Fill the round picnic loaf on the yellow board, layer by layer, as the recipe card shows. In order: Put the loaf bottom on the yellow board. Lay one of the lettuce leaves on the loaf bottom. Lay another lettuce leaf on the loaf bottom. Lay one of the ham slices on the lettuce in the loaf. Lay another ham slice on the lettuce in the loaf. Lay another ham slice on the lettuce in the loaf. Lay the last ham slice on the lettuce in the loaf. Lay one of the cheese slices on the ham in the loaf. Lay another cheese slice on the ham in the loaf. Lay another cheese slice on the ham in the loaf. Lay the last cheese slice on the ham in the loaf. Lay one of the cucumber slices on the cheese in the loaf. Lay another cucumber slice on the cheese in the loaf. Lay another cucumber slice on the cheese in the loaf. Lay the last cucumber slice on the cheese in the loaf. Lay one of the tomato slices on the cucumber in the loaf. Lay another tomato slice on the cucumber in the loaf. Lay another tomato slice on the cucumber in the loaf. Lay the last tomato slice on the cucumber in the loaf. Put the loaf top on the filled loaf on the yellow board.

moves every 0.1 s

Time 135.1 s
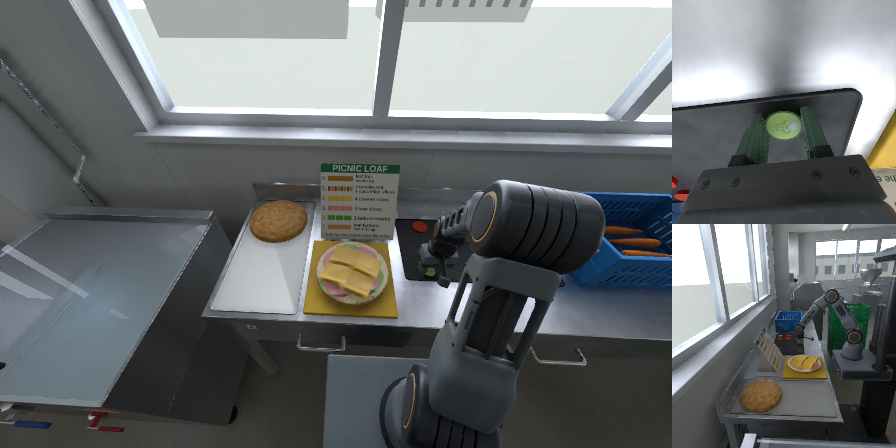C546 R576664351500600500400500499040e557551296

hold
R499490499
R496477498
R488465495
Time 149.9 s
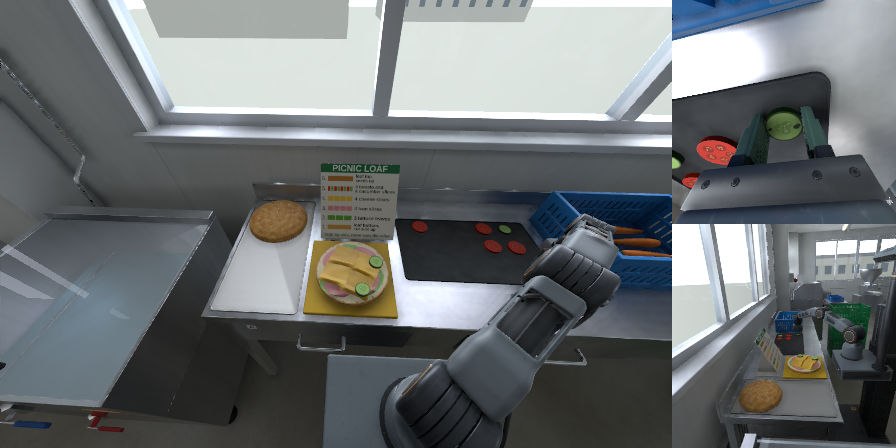C546 R667664351500600499494499400041e602592302

R500500500500500500497
hold
hold
hold
R498489500
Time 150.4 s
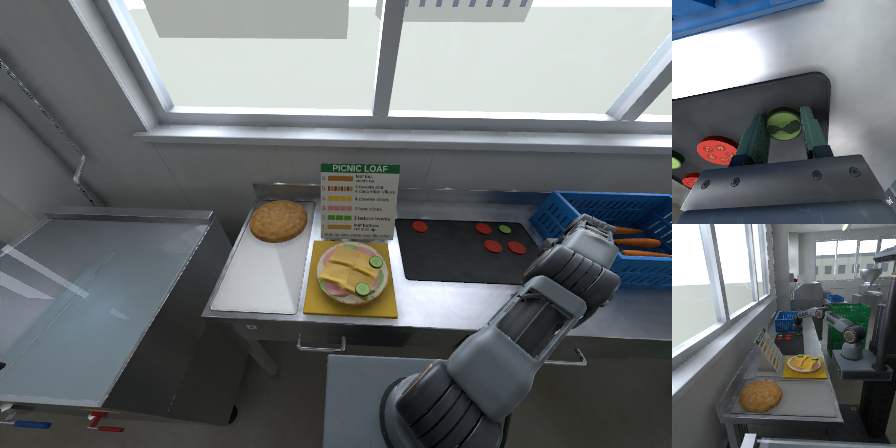C546 R667663351500600499494499400039e602592302

R495476501
R487464502
R476460502500498500500
R461467503500494500500
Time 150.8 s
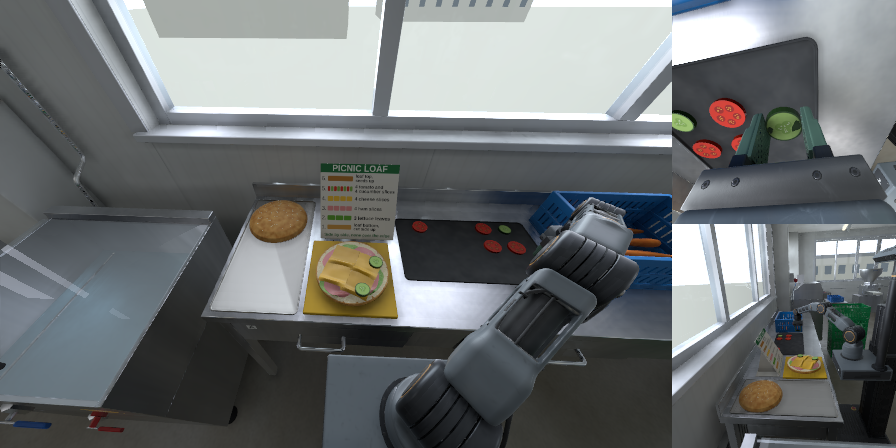C546 R659648352500600500497500400039e597581300

R449478505500491500500
R441490506500488501500
R438497506500486501500
R437500506500485500500
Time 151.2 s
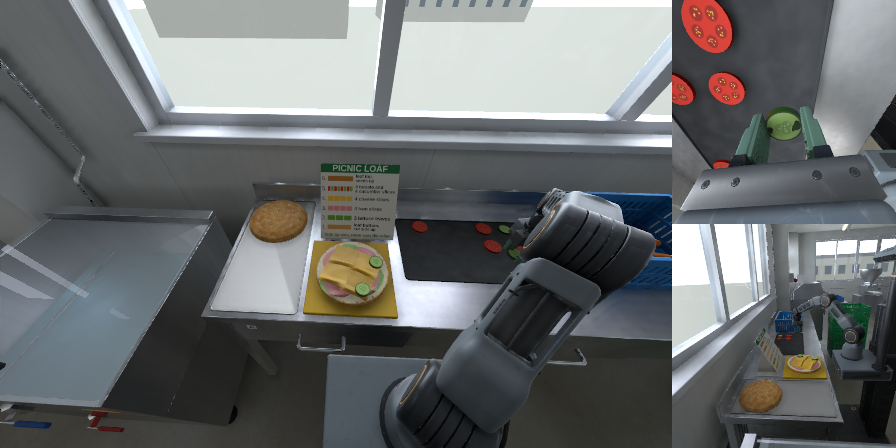C546 R634644354500600500516500401039e582563297

R436500506499485500500
R436500506499485501500
R436500506500485501500
R436500506500485501500
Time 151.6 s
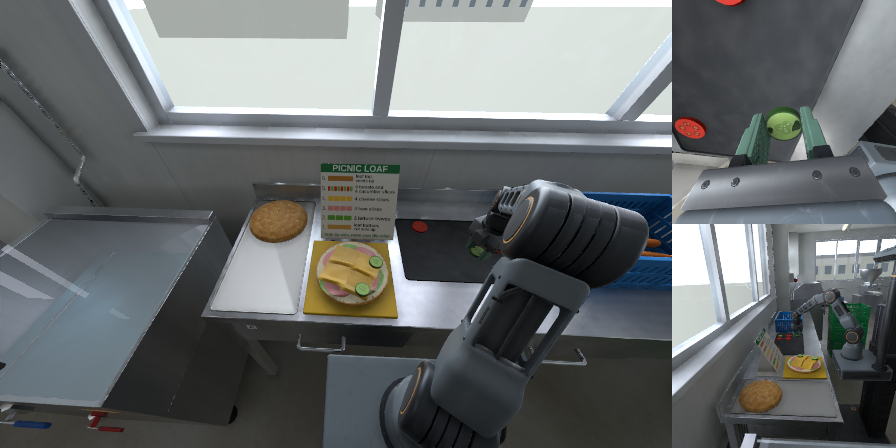C546 R605644356500600499538499407039e568553294

R436500506500485501500
R437500507500484500500
R437500507500485500500
R436500507500485501500
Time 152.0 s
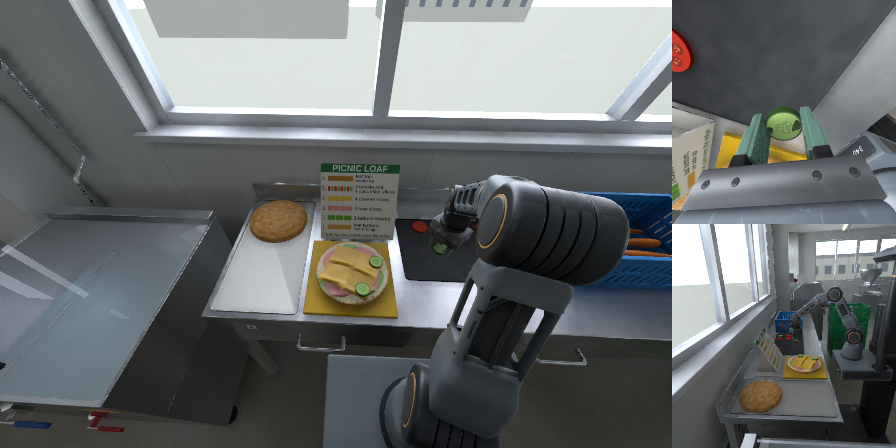C546 R577644358501600500558499418039e556549291

R437500507500485501500
R437501506500485501500
R436501506500485501500
R435500507500485501500
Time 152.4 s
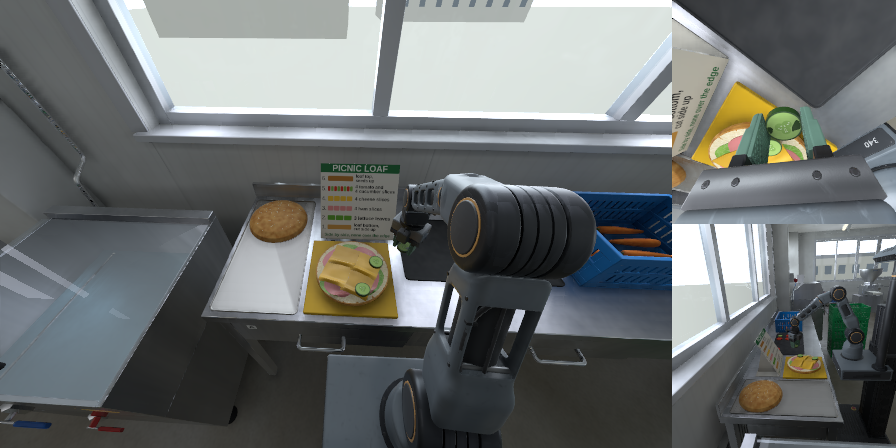C546 R553644360501600500573499432039e546547290

R436500507500485500500
R436500507500485500500
R436500507500485501500
R440500507499486501500
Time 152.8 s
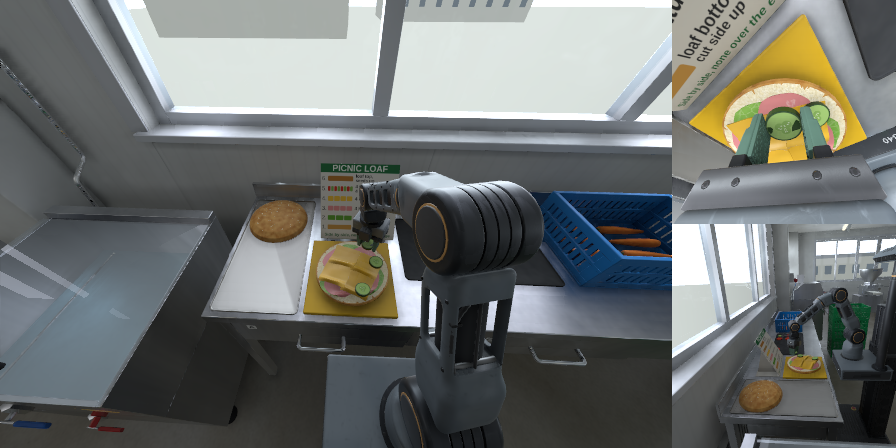C546 R522644363501600500588499452039e537548292

R447501506500487501500
R461507504500491501500
R475513503500494501500
R488517503
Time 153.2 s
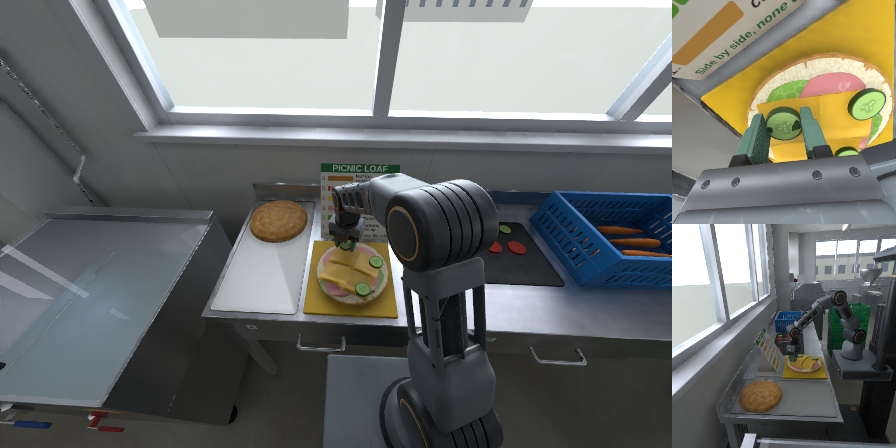C546 R507648364501600499593499464039e530552297

R496517501
R499510500
R500503500
hold
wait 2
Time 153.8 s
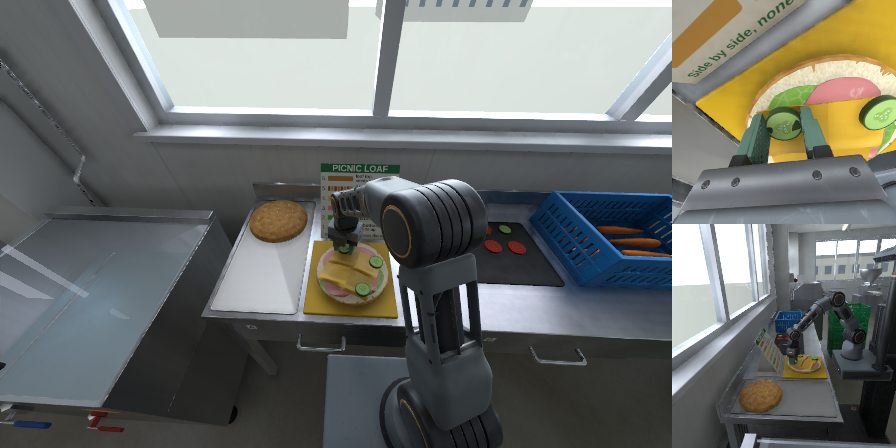C546 R507652364500600500593500464039e529553299

R500500501500500500512
hold
R500500500
hold
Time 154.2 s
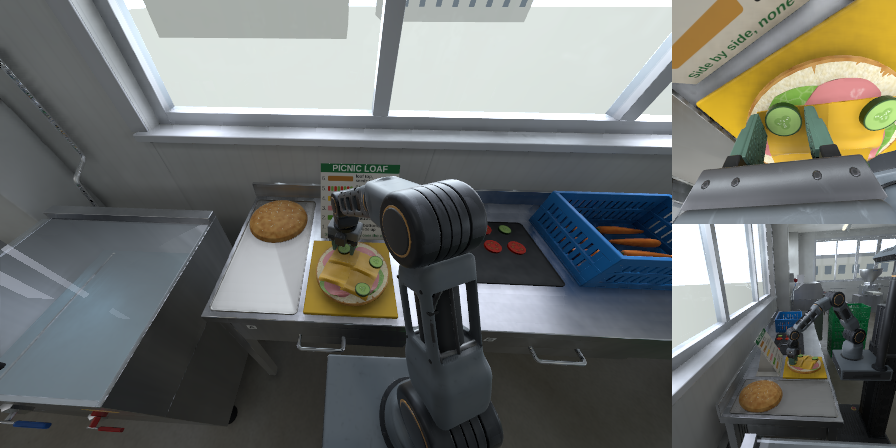C546 R507652365500600499593500464051e529553299

hold
hold
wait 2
R502488500
R508477501500501500504
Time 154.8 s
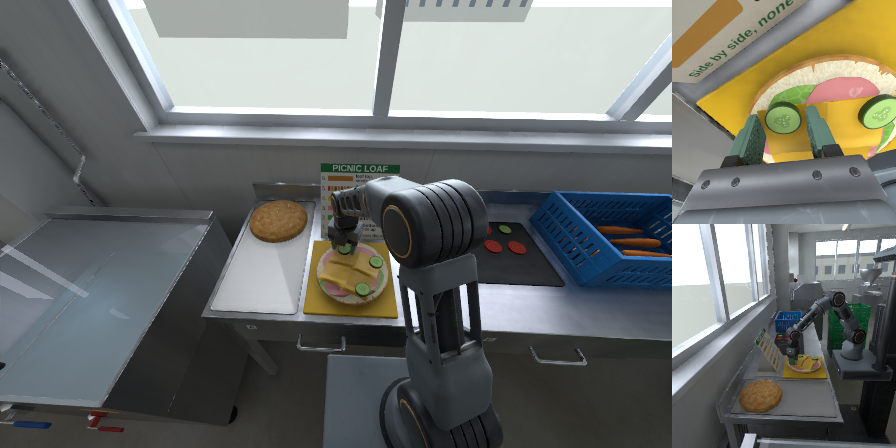C546 R507650364500600499593500464051e530553298

R527480505501509502500
R546491509502519505500
R558497511502528507500
R562498513503534509500
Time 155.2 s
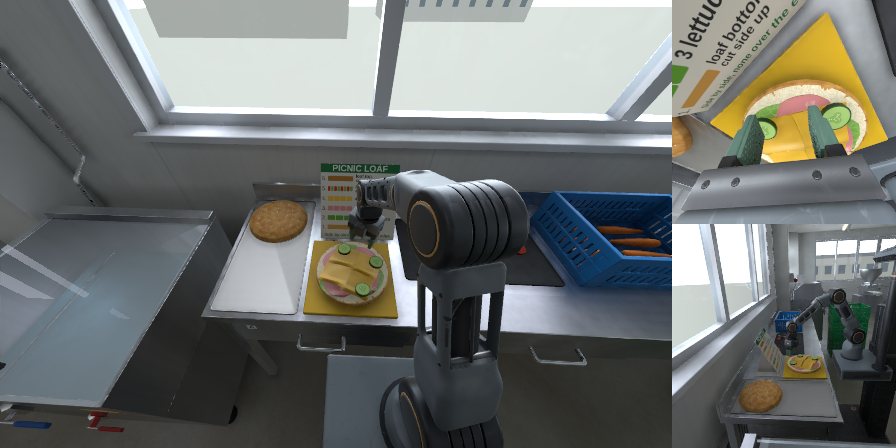C546 R524644368494600503580507441055e538550295

R563500513503536509500
R564500513503536509500
R563500513503536509500
R564500513503536508500
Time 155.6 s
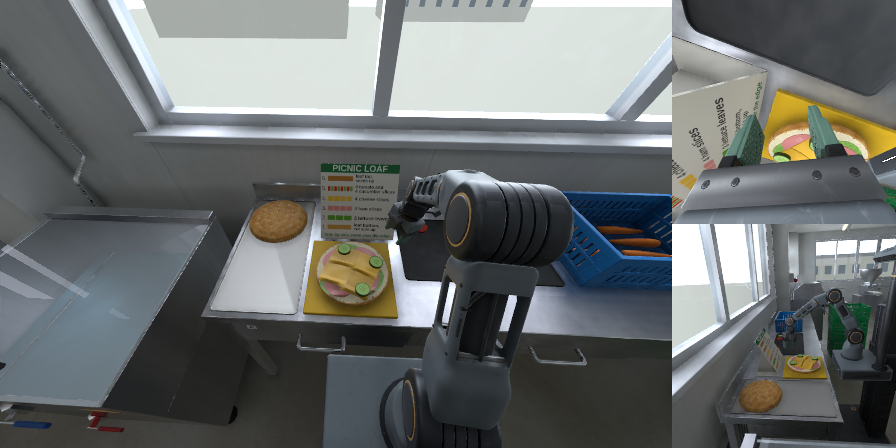C546 R552644374484598513535519408055e549550296

R564500513503536508500
R564499514504535509500
R564499514504534510500
R565500514505533510500
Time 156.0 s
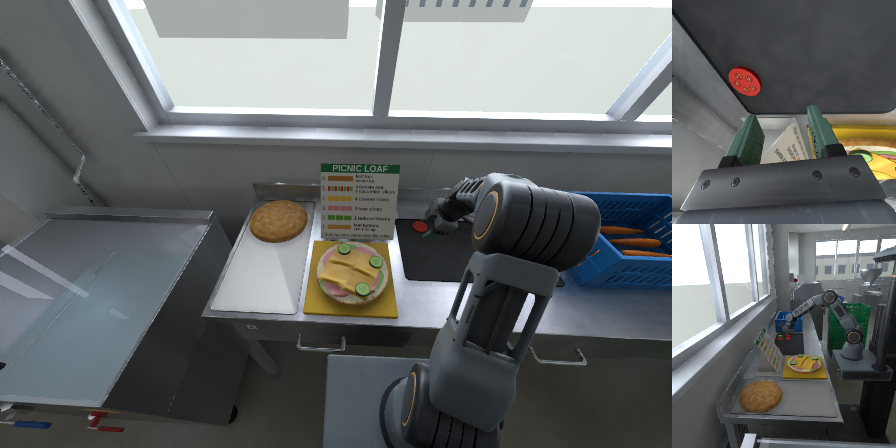C546 R580644380481594528480524405055e561554299

R565500514506532510500
R565499514506532511500
R564499514506531512500
R564499515507530512500
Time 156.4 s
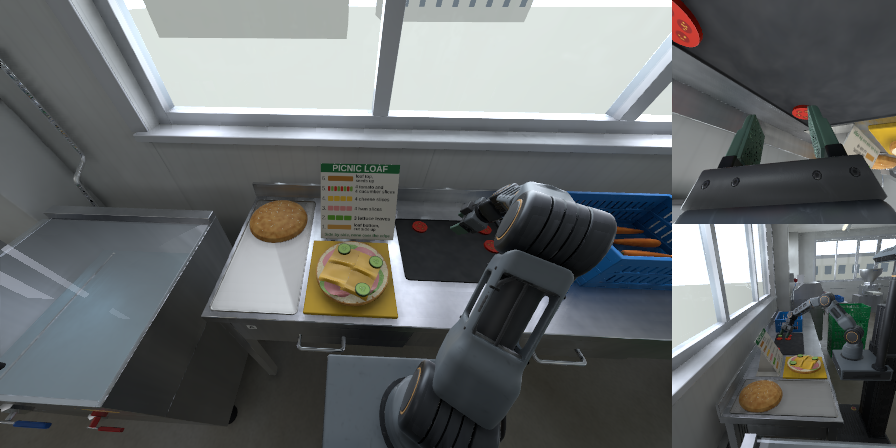C546 R609643386482588544434523428055e574562302

R565499515507530511500
R565499514507530511500
R566499514507530512500
R565499514507530511500
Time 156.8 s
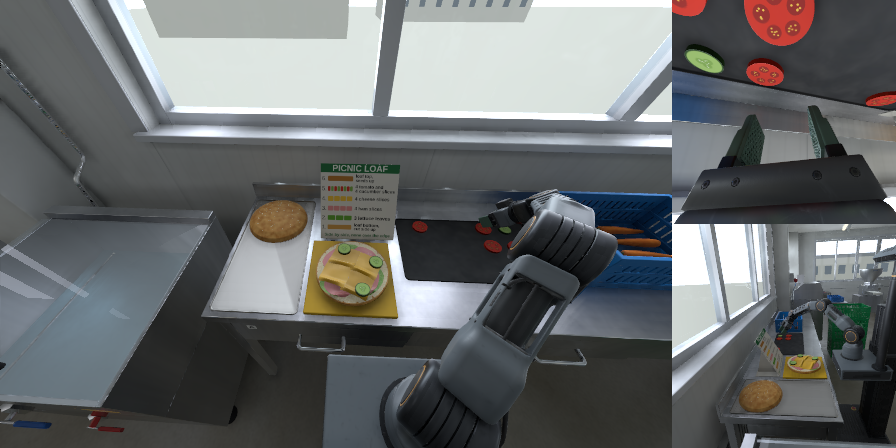C546 R638643393491580559406513467055e588575305

R559499513507527510500
R550499511506523509500
R537500509504518506500
R523500506503512503500
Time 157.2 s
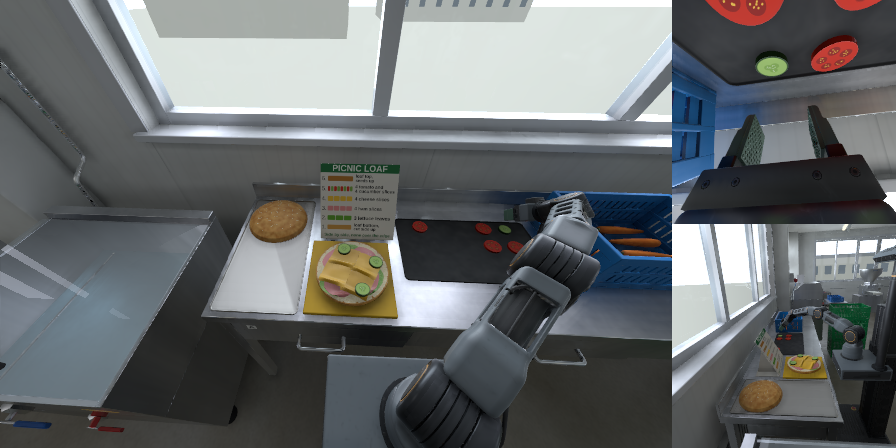C546 R661643397503575566400501503055e598592307

R509499504
R502500502501501500500
hold
R499500501500500500500
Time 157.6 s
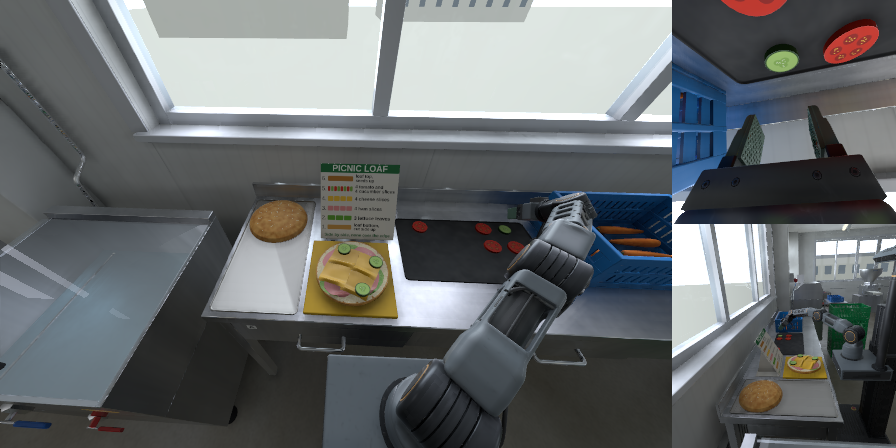C546 R663643398505574567400499508055e599595307

hold
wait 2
R500500500
R499507502
R497518506
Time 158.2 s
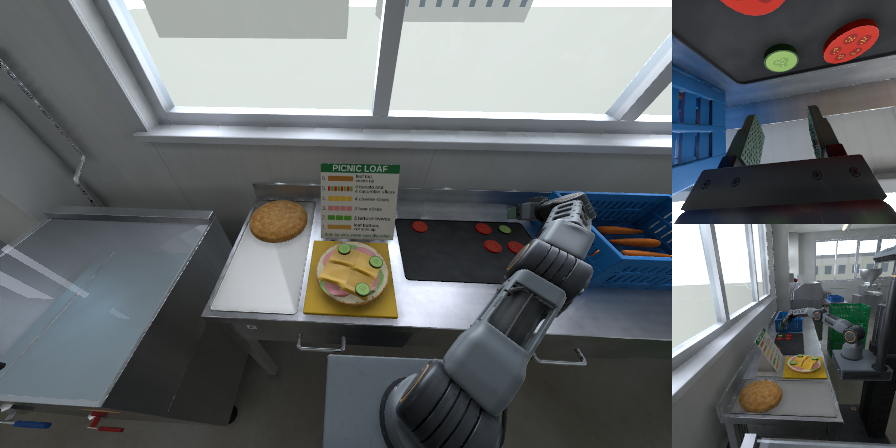C546 R663644398505574567400500508055e599595308

R496528508
R496531508
R497530506
R499525503
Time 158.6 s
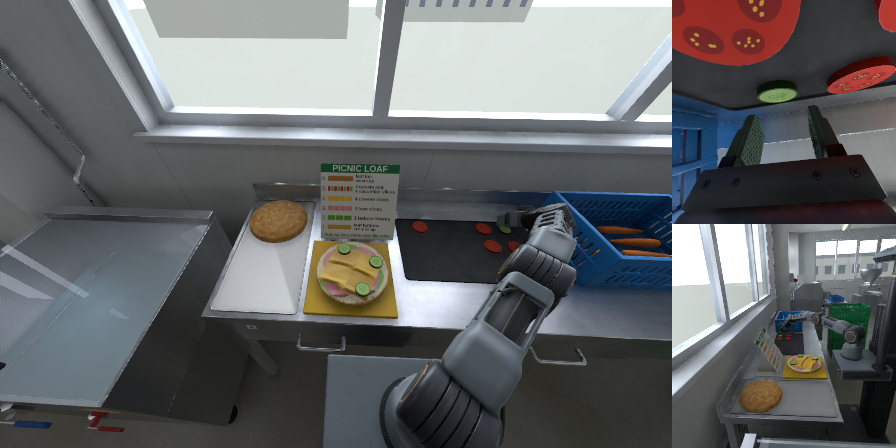C546 R661657401505574567400499508055e599603310

R500517500
hold
R500501500
hold
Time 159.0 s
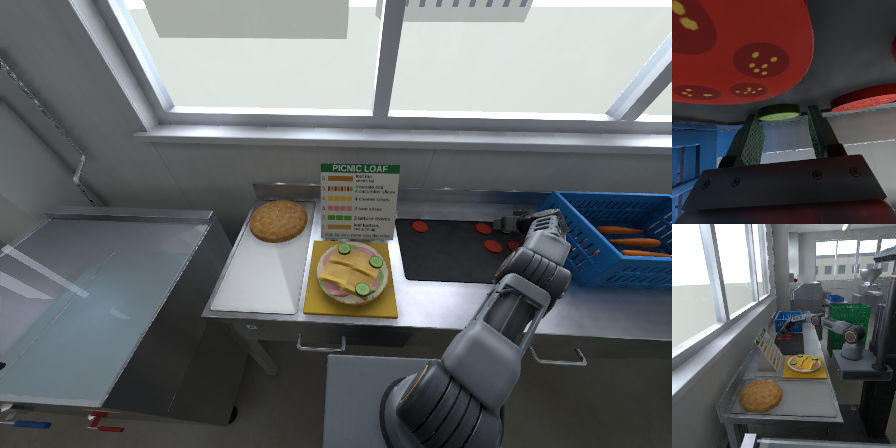C546 R661661401505574567400499508055e599605311

R500501500500500500485
hold
hold
hold
hold
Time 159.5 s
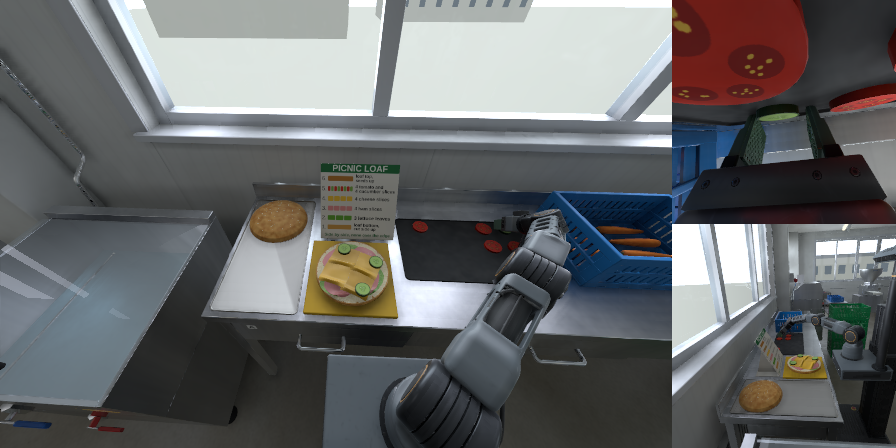C546 R661661401505574567400499508047e599605311

hold
R501501500500500500497
hold
hold
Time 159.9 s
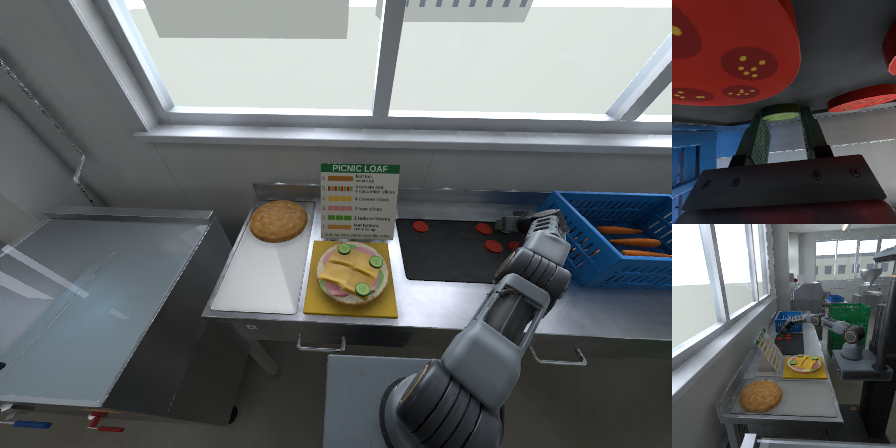C546 R661661401505574567400499508039e599605311

hold
R499489500
R496477499
R487463496
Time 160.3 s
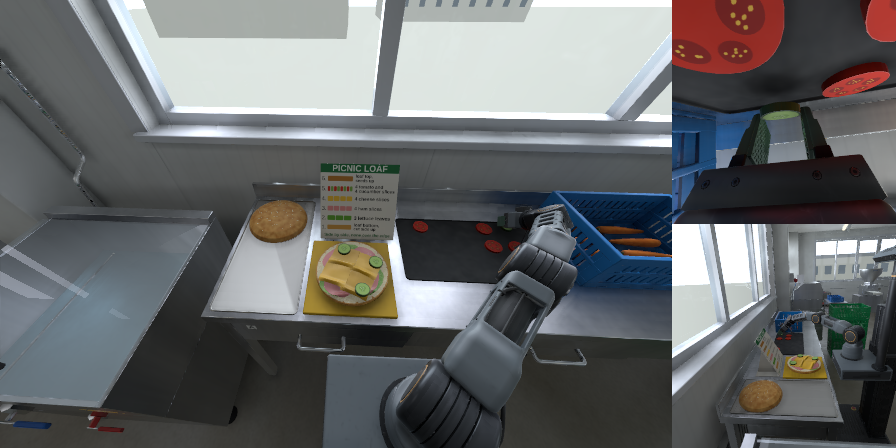C546 R660654401505574567400499508039e599601310

R476459492499498500500
R462466488499494500500
R450480484500490500500
R441491481500486500500
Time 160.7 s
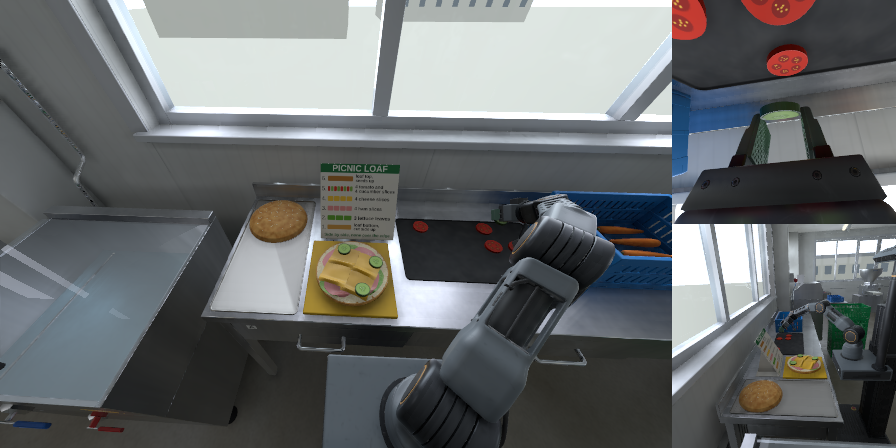C546 R642642395498574567400500497039e590577305

R437497480500484500500
R437500480499484500500
R437501479499484500500
R436501479500483501500
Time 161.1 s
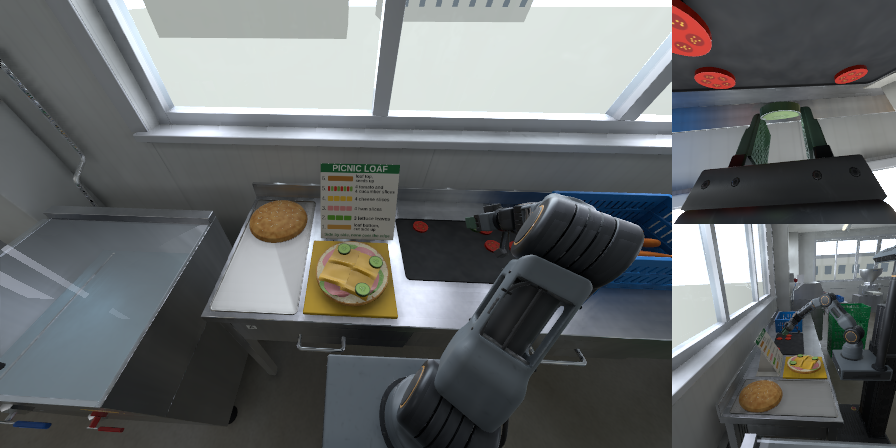C546 R615641385483574565403500474039e578561298

R436501479500483501500
R436501479499483501500
R436500479499483500500
R437500479500483500500
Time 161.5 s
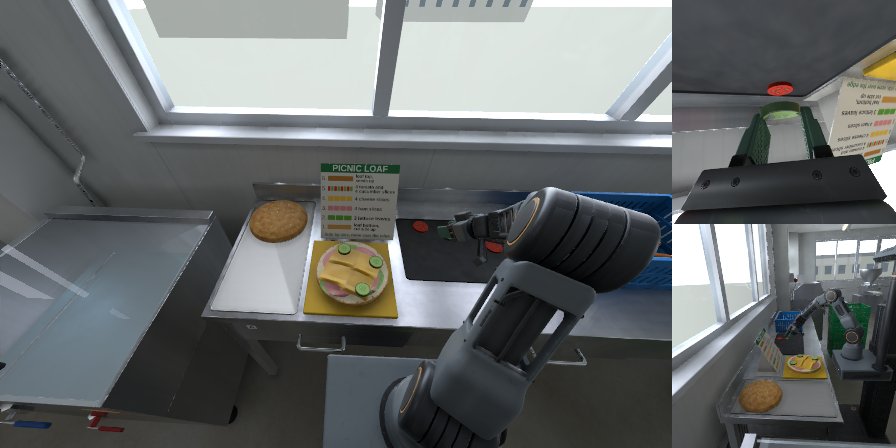C546 R587641376468574559413500451039e568552292

R437500479500483501500
R437501479499483501500
R437501479499484500500
R437500478500484500500
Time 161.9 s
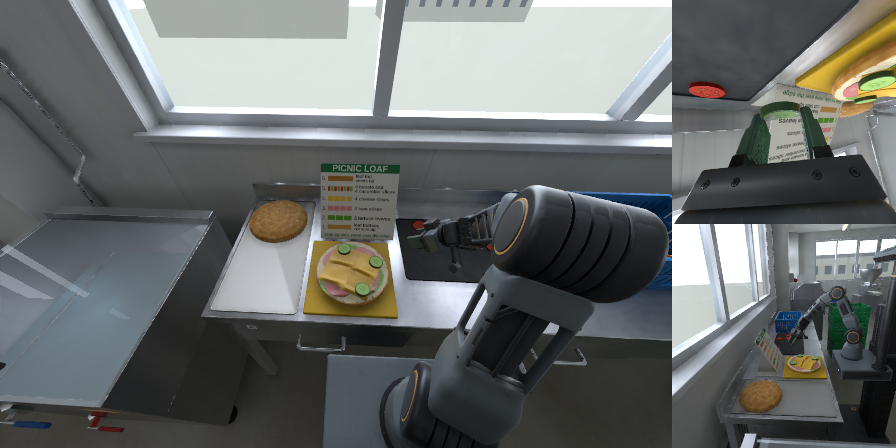C546 R560641366455575549427500432039e558547286

R437500478500483501500
R437500478500483501500
R437500478500483501500
R437500478499483501500
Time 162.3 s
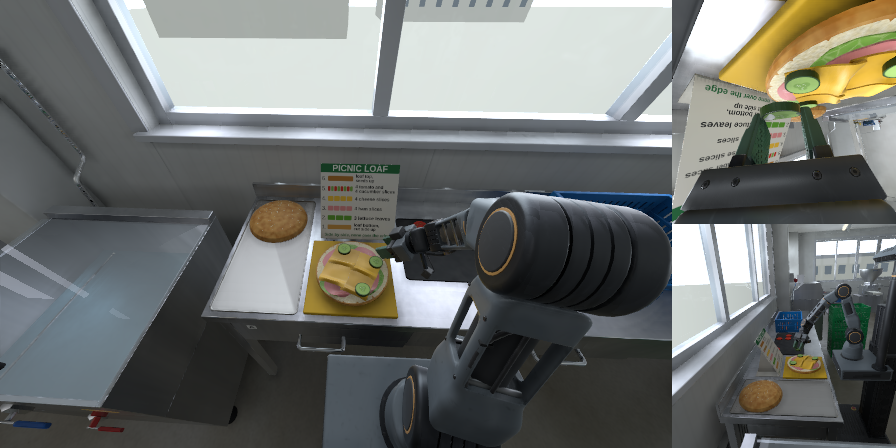C546 R532641356444574536446500416039e549544281

R437500478499483500500
R437500478500484500500
R439500478500484501500
R442500479500485501500
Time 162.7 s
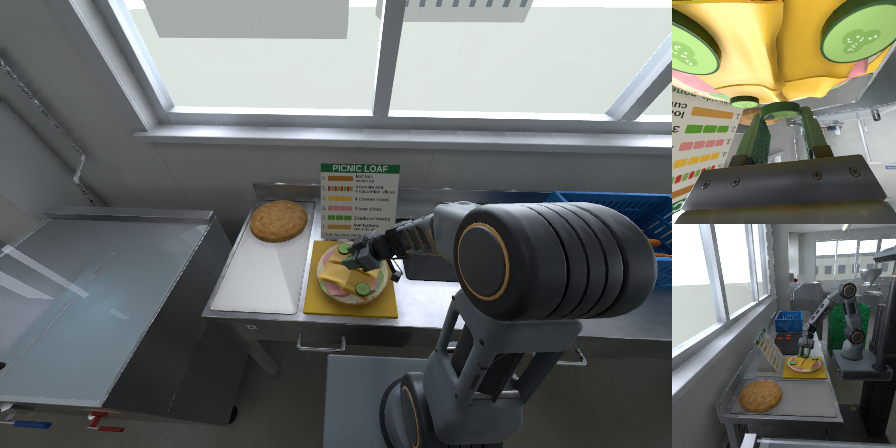C546 R506642346437575522467500405039e542542278

R448500482500486501500
R462506487500489501500
R476513492500493501500
R488516497
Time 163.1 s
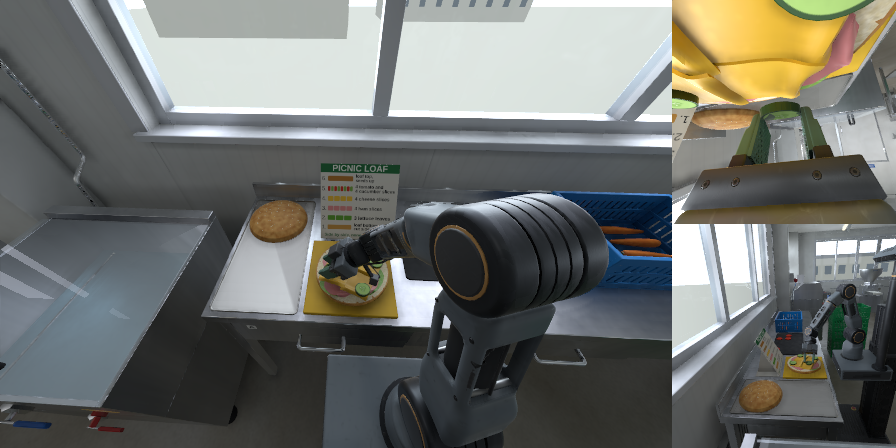C546 R491645341434574513480500402039e538543280

R495516499
R499510500
R500504500
hold
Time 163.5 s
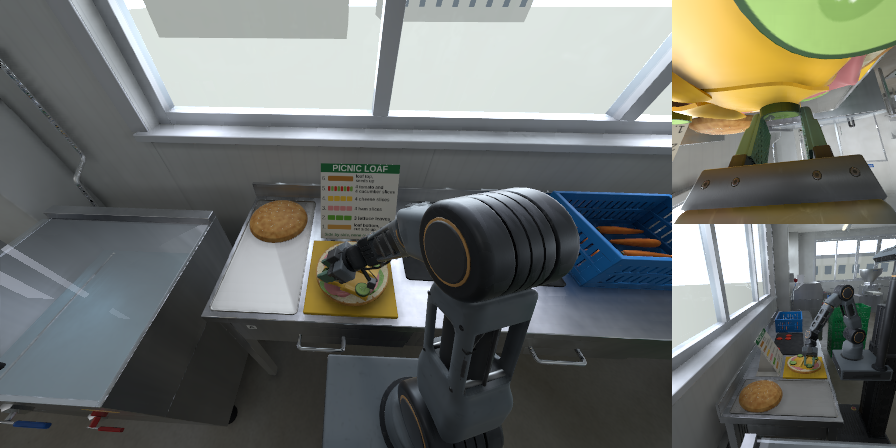C546 R491649341434574513480500402039e537545284

hold
R500499500500500500512
hold
R500500500
hold
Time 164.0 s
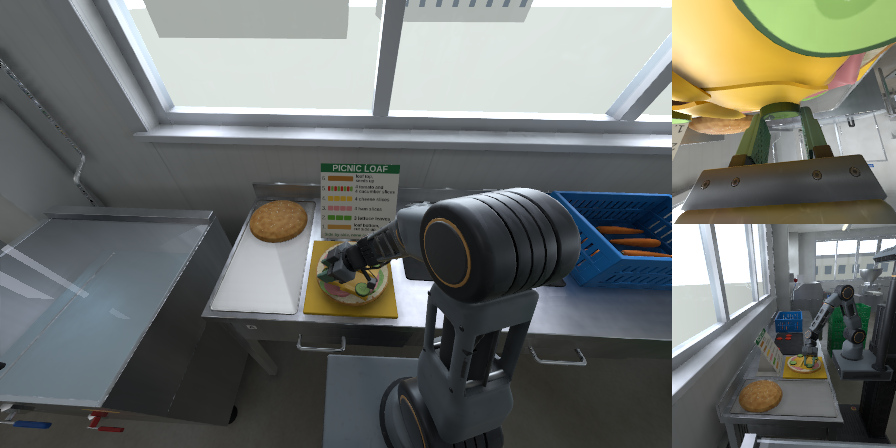C546 R491649341434574513480500402039e537545284

hold
hold
hold
hold
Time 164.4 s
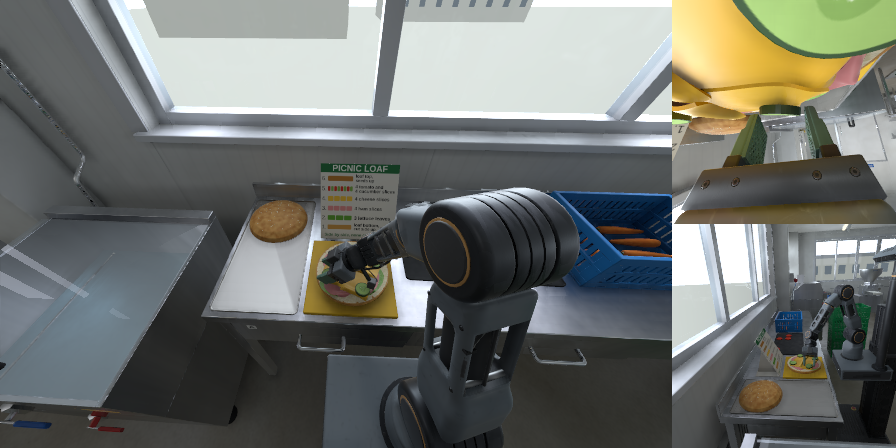C546 R491649341434574513480500402051e537545284

hold
hold
R508493506500497499516
R519486512502494497500
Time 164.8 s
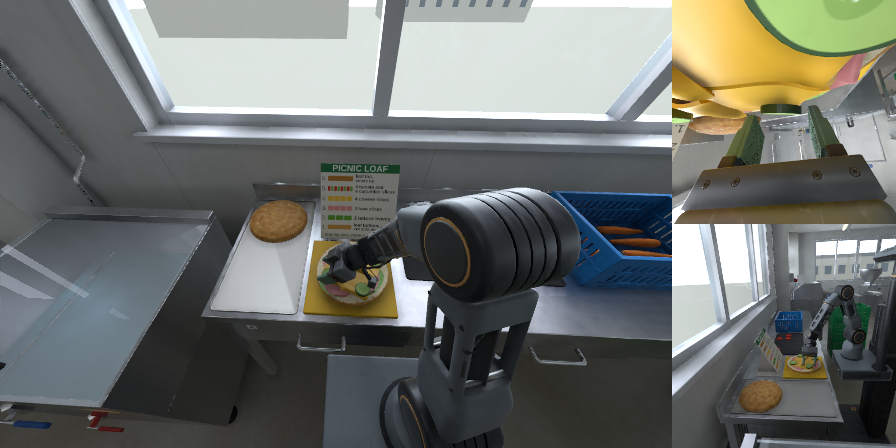C546 R492648342434574512482500402060e537545284

R534488519504487494500
R546494525506479491500
R555499530507474489500
R559501532508472488500
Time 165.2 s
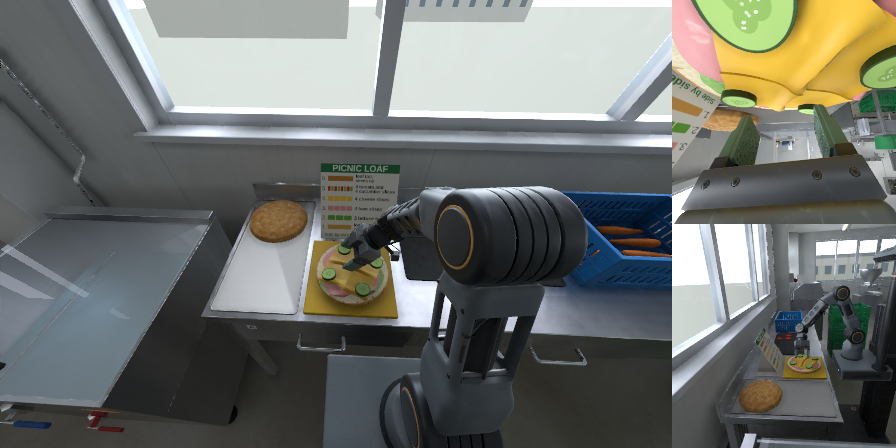C546 R510644352441581501511509401067e542546289

R560502533509471487500
R560502534509470487500
R561502535509470487500
R561502536509471487500
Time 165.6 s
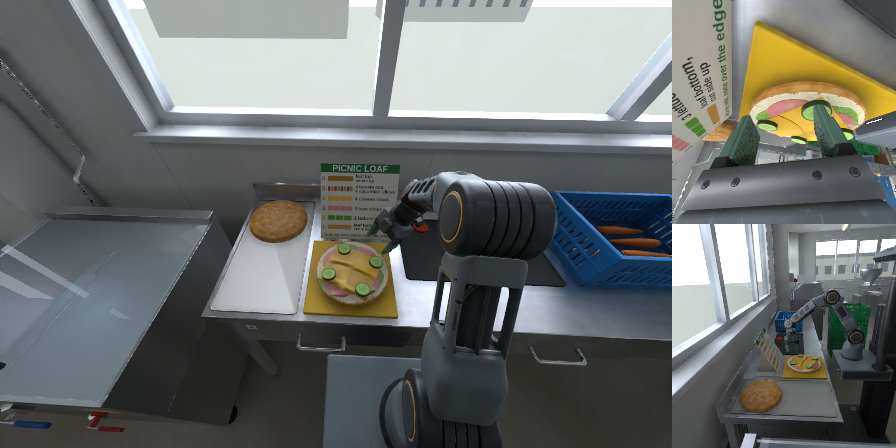C546 R537645367459591490555516418067e549553301

R560502538509470487500
R559502539509470487500
R556502541510470487500
R552501544510470487500
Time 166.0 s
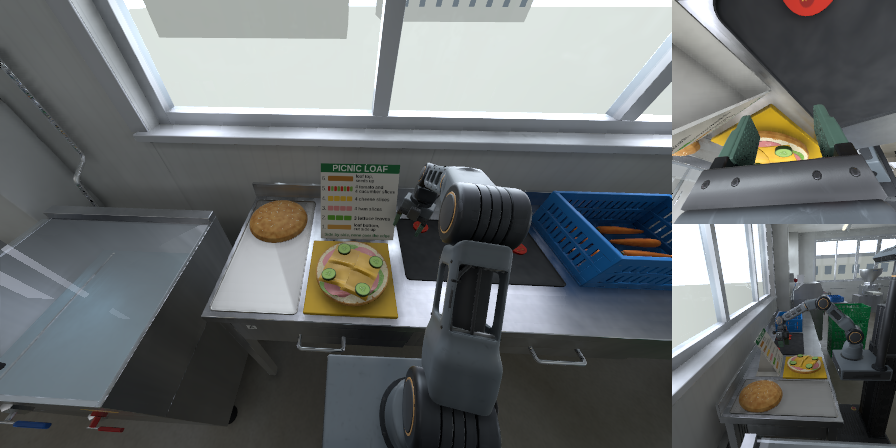C546 R562645384482598490587512453067e555564312

R545501546509473488500
R535501544507477490500
R526501533506482492500
R518501519504488495500
